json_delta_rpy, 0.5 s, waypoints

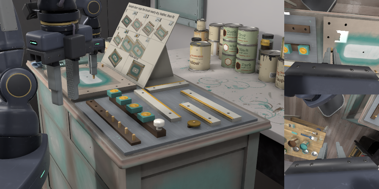R 353 -184 237, 0 0 -100, 50 86 0, 26. L 226 452 89, 1 -1 -100, -58 82 -1, 6. Base. Camera 587 -814 480, -14 93 -35, 99 14 -1

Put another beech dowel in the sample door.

{"right": {"position": {"x": 0.2, "y": 0.5, "z": 0.0}, "rotation": {"roll": 0.0, "pitch": 0.1, "yaw": 0.0}}, "left": {"position": {"x": -69.3, "y": 184.2, "z": -0.2}, "rotation": {"roll": 0.4, "pitch": 0.2, "yaw": 0.0}, "grip": 0.00}, "base": {"forward": 0.0, "left": -0.1, "turn_left": 0.0}}
